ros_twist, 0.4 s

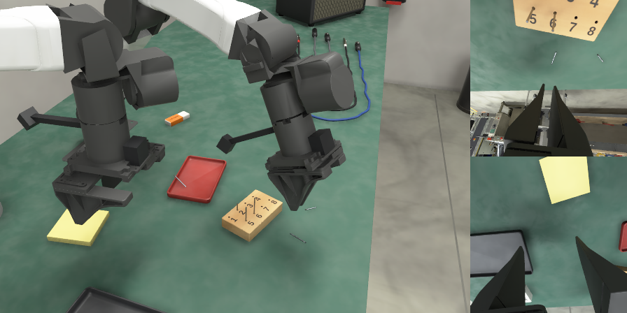R 270 13 114, 2 -3 -100, -10 99 -3, 75. L 536 161 78, 42 -15 -90, 32 95 -1, 13. Camera 632 -357 523, -29 77 -57, 93 36 1

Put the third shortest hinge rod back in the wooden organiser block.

right_twist: {linear: {x: 0.000, y: 0.000, z: 0.000}, angular: {x: 0.00, y: 0.00, z: 0.00}}
right_gripper: {position: 0.075}
left_twist: {linear: {x: 0.037, y: 0.006, z: -0.107}, angular: {x: 0.13, y: 0.43, z: -0.08}}
left_gripper: {position: 0.013}
